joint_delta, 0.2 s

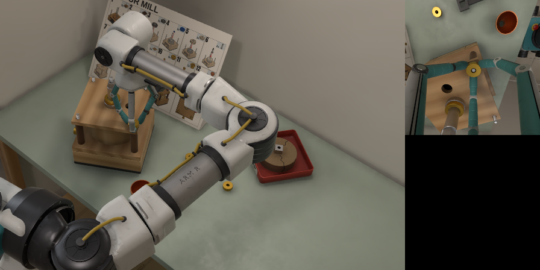R joints 107 23 -88 112 101 -92 -61, 521 25 182, 0 0 -100, -87 50 0, 22, tips 0 -16 199, 17 9 199, -14 10 198. Torso joints 262. Camera -316 -581 1272, 61 29 -74, 50 -86 7

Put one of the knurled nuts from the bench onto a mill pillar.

R518497477497511520846485t500509497i479494493m514490494 T501
